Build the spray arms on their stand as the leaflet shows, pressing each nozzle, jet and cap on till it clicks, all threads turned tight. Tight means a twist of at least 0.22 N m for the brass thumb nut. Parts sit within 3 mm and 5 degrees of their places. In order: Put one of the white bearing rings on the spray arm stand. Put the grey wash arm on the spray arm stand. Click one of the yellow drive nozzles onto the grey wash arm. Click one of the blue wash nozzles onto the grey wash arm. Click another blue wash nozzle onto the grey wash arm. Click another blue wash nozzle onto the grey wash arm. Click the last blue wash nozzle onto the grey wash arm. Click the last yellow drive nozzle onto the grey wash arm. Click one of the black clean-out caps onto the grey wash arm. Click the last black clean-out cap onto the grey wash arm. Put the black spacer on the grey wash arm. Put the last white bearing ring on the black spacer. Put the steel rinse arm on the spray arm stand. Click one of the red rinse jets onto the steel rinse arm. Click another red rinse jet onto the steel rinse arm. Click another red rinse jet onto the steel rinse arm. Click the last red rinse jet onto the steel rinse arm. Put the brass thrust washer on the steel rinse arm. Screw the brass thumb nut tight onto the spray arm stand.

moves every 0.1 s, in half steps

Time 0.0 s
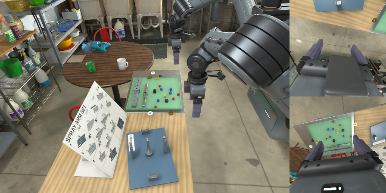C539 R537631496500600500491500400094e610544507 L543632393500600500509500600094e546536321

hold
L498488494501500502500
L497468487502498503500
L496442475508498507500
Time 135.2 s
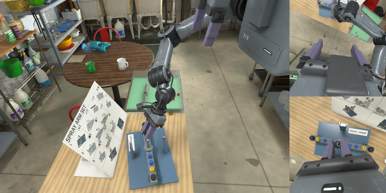C539 R489666387455586477454500589023e526590479 L543558396483598511487487598094e579483315

R501514502
R500520500
R500524500
R500524500
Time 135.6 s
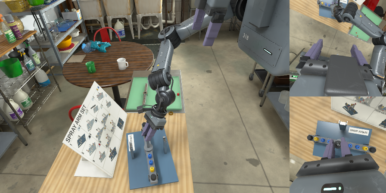C539 R489671388455586477454500589023e527592478 L543558396483598511487487598094e579483315

R500524500500498500500
hold
R500504500
hold
hold
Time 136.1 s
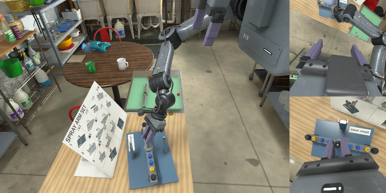C539 R489674388455586476454500589023e527593478 L543558396483598511487487598094e579483315

R500520500
R500538500
R500548500
R500546500
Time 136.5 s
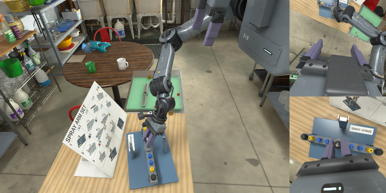C539 R489681388456586476454500589023e528595477 L543558396483598511487487598094e579483315

R500536500
R500522500
R500510500
hold
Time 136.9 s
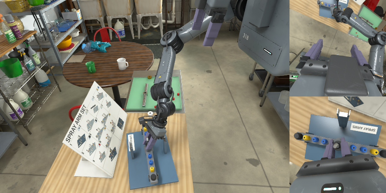C539 R489686388455586476454500589023e529597476 L543558396483598511487487598094e579483315

hold
R500502500500500500510
R500502500500500500509
hold
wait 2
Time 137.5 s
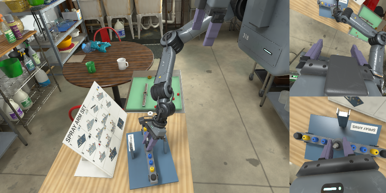C539 R489687388455586476454500589033e529597476 L543558396483598511487487598094e579483315

hold
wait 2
R500478500
R500454500
R498430501
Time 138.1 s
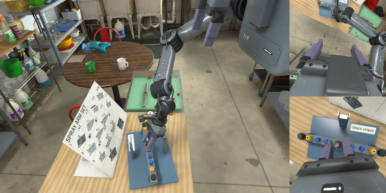C539 R489682387455586476453500589032e528595477 L543558396483598511487487598094e579483315

R501418507500502500517
R502420529e487466535
R502434554500498500500
R501468580502496499500
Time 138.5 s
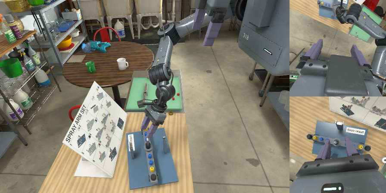C539 R490665394455586476453501589049e526588485 L543558396483598511487487598094e579483315

R504502593502494499500
R506518596500494500500
R505518598500494500500
R505520598499494498500
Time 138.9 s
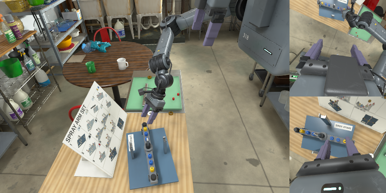C539 R491666415456586474450500586049e531585506 L543558396483598511487487598094e579483315

R505520598500494500500
R505520598500494500500
R504520596500496500500
R504520596500494500500
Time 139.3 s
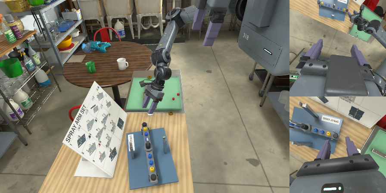C539 R491671436458586473446500584049e542581523 L543558396483598511487487598094e579483315

R506524596500492500500
R504536590500494500500
R503550579
R503568559
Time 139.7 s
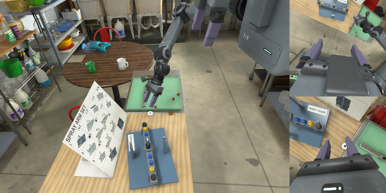C539 R492679456459586471443500582049e552579534 L543558396483598511487487598094e579483315

R502578539
R502570519
R501552507e492522483
R498528501e491508489
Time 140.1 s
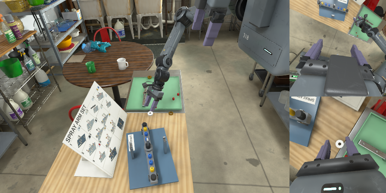C539 R493693461459586471443501582049e552585532 L543558396483598511487487598094e579483315

hold
hold
hold
R501518502
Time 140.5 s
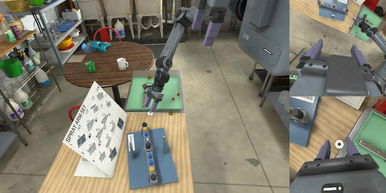C539 R492695461459586471443500582049e552585531 L543558396483598511487487598094e578483315

R502536503
R503542500
R503536500
R500524500
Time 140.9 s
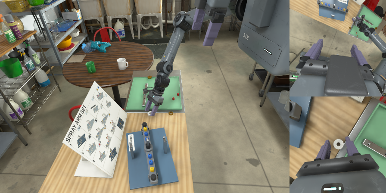C539 R493703462459586471443500582049e551589528 L543558396483598511487487598094e579483315

R500514500
hold
hold
R500500500500498500480
